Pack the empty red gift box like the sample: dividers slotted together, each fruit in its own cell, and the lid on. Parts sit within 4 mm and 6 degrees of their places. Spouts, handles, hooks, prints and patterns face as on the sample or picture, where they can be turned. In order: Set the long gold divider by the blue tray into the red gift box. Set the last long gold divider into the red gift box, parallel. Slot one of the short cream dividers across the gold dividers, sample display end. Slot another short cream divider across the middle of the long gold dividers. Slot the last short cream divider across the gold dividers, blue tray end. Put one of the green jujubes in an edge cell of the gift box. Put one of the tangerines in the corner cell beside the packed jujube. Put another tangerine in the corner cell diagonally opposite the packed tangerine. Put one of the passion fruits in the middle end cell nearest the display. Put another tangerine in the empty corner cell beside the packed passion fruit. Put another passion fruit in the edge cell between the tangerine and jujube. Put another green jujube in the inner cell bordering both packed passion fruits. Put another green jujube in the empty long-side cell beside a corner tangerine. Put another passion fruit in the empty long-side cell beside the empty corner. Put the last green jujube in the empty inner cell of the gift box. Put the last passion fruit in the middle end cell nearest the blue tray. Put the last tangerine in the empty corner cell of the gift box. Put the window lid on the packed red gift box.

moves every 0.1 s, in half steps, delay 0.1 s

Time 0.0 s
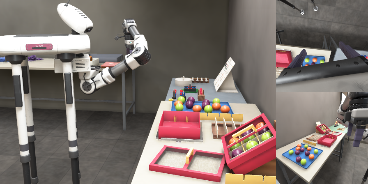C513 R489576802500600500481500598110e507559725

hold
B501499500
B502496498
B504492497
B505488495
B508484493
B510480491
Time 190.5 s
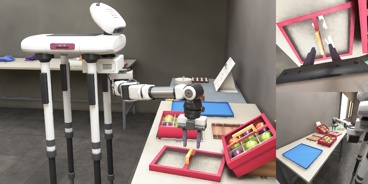C513 R555635570500600500593500463044e493591634

hold
hold
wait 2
R497510502
R492522506
R491538505
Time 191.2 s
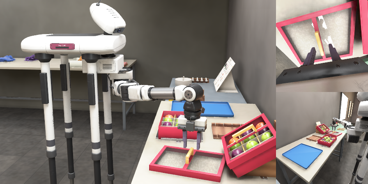C513 R554637570500600500593500463044e490592633

R495546504
R498544504
R498532501
R499518498
hold
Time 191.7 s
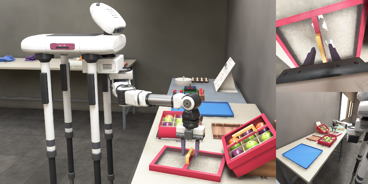C513 R553646571500600500593500463044e488596632

hold
R501498502500500500460
R500498500500500500460
R500500500500500500460
hold
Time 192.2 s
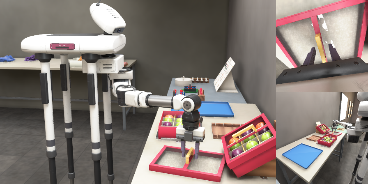C513 R554646571500600500593500463038e488596632

R500500500500500500469
hold
hold
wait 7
R490496503
R480492503
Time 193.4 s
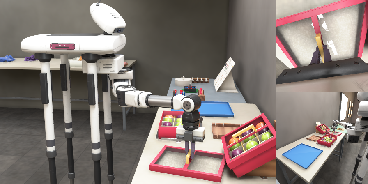C513 R553646571500600500593500463011e487596632

R468488505
R462486507
R463470508
R469450509
R476428519500504500500
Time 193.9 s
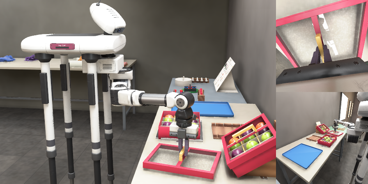C513 R545641573500600500593499463011e477593632

R480418533500510500500
R489420557501520502500
R499430580503530500500
R510452597503538500500
R513474604502540499500
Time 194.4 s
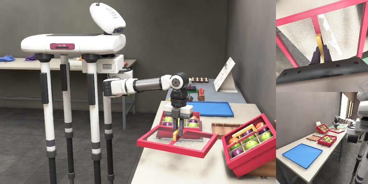C513 R543623586500600500586500449011e468584634

R514492606502542499500
R517498606502542499500
R517500606503542500500e482496504
R517502606503540500500
R517502606503540500500
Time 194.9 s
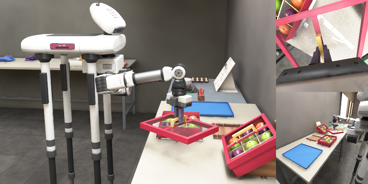C513 R547620612500600499562499421011e462581636

R518502608503540500500
R517500606502542499500
R515500607502542499500
R515498607502540499500
R517500606503540500500
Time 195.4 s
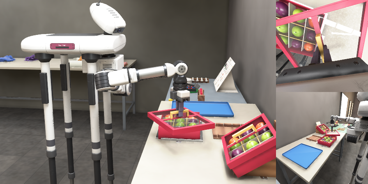C513 R551621639501600500530499405011e462576637

R516500604501540502500
R516500604501540502500
R515500600500540500500e538490500
R513504589502536499500e540504496
R509518564502528499500e529508495
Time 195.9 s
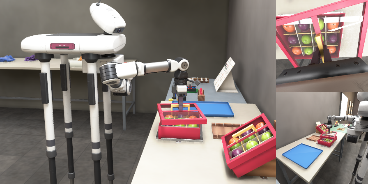C513 R556621665500600499495499400011e471571638

R506530536500520500500
R502532516500510500500
R502524506
R500514500
hold
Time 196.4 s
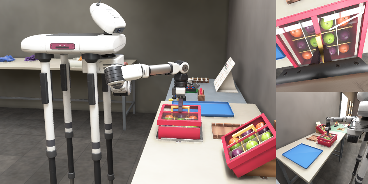C513 R557627672501600500484500401011e474572638

hold
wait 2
R500502500
R500504500
R501508502501500502500
R501510502
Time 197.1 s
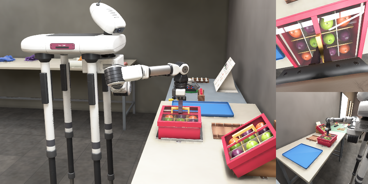C513 R557628672500600500484500401011e474572637

R500512500
R500512500
R500512500
R500512500
R499512498
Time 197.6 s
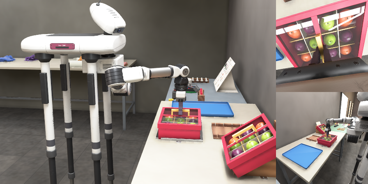C513 R557631672500600500484500401011e474574637

R499512498
R500512500
R500512500
R500510500
R500508500
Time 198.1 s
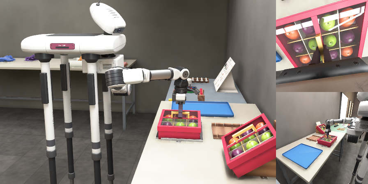C513 R557634672500600500484500401011e475575637

R500506500500500500500
R500500500
hold
hold
hold
hold
hold
R500500500500500500533
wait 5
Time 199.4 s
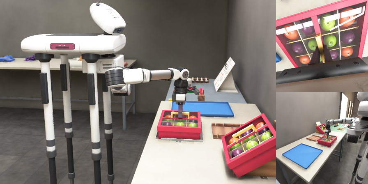C513 R557635672500600499484499401028e475575637

hold
hold
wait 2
R500492500
R500480500
R500460500
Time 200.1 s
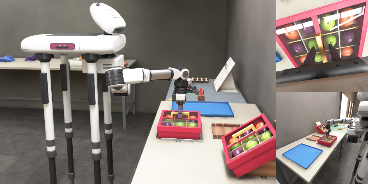C513 R557633672500600499484499401044e474574637

R500442500
R495426504e498490504
R486416511500500500526e497500500
R466420522e484494502
R449428529
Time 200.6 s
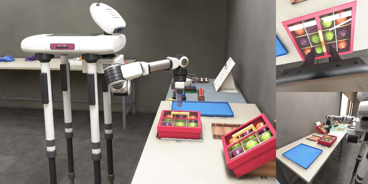C513 R554615674500600499484500401044e473571638

R445442533500500500500
R452452530
R466468522
R479480512
R489492506
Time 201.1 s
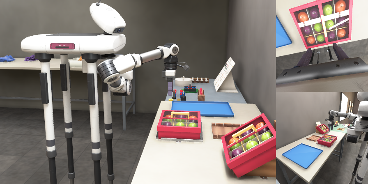C513 R543604681501600499484499401070e466566641

hold
hold
hold
hold
hold
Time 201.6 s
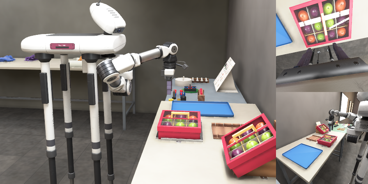C513 R543603681500600499484499401070e465566641

hold
hold
hold
hold
hold
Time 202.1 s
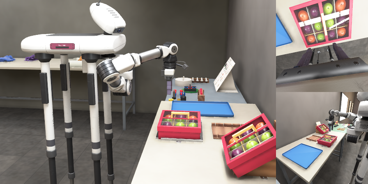C513 R543603681500600499484499401070e465566641

done
